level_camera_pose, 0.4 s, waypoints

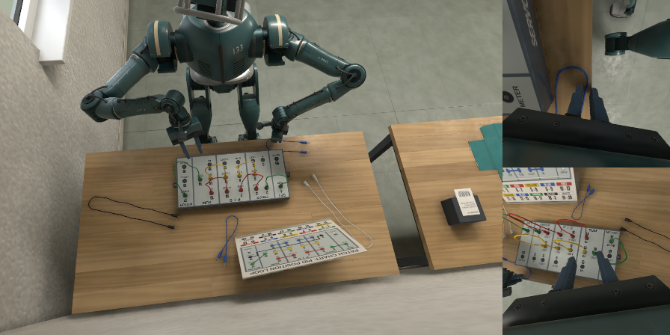R -167 970 406, 21 87 -44, -90 -1 -45, 38. L 162 1225 591, 0 100 0, 14 0 99, 14. Base. Camera 1243, 4 94 34, 100 -4 0
R458742351521587456410499455038 L541806398500600500514500599014 B500500500

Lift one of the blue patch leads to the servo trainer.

R458742352 L541808398
